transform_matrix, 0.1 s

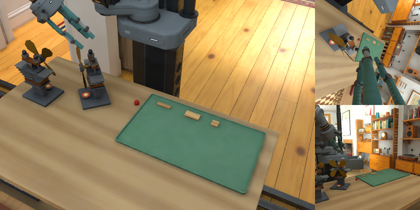R 443 -23 298, -30 58 -76, -85 20 49, 48. Base. Camera 1231 650 899, -67 -32 -67, -46 89 3
matrix: -0.436 -0.850 -0.297 0.443 -0.790 0.203 0.578 -0.023 -0.431 0.486 -0.760 0.298; gripper: 0.048
base: 0.000 0.000 0.000

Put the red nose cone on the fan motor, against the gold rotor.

matrix: -0.348 -0.904 -0.250 0.432 -0.786 0.135 0.604 -0.006 -0.512 0.406 -0.757 0.300
